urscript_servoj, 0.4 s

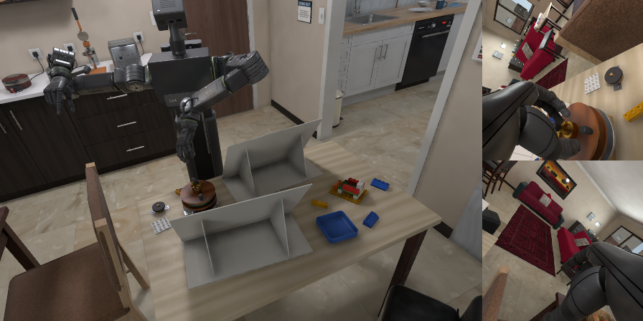R joints 140 95 -102 128 78 -75 35, 433 -371 451, 34 0 -94, 94 0 34, 55, tips 13 -7 104, 13 85 105, 5 36 62, -8 33 55, -18 33 50. L joints 107 19 -120 130 39 -70 90, 422 -2 190, 21 17 -96, -82 57 -8, 30, tips 13 -18 105, 20 -61 105, 5 -60 105, -8 -34 55, -18 -33 50. Torso joints 726. Base. Camera 1388 159 817, -82 4 -57, 11 99 -8
servoj([2.4501, 1.6534, -1.7880, 2.2358, 1.3694, -1.3074, 0.6081]) # right
rq_move(80) # right
set_thumb([0.013, -0.007, 0.104]) # right
set_index([0.013, 0.085, 0.105]) # right
set_middle([0.005, 0.036, 0.062]) # right
set_ring([-0.008, 0.033, 0.055]) # right
set_little([-0.018, 0.033, 0.050]) # right
servoj([1.8696, 0.3264, -2.1004, 2.2713, 0.6847, -1.2205, 1.5654]) # left
rq_move(161) # left
set_thumb([0.013, -0.018, 0.105]) # left
set_index([0.020, -0.061, 0.105]) # left
set_middle([0.005, -0.060, 0.105]) # left
set_ring([-0.008, -0.034, 0.055]) # left
set_little([-0.018, -0.033, 0.050]) # left
set_torso([0.726])
set_base([0.000, 0.000, 0.0000])

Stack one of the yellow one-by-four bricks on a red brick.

servoj([2.4505, 1.6535, -1.7875, 2.2362, 1.3705, -1.3074, 0.6084]) # right
set_index([0.013, 0.086, 0.105]) # right
servoj([1.6170, 0.1029, -2.1675, 1.9915, 0.5484, -1.1682, 1.5017]) # left
rq_move(160) # left
set_little([-0.017, -0.033, 0.049]) # left
set_base([0.000, 0.000, -0.0001])
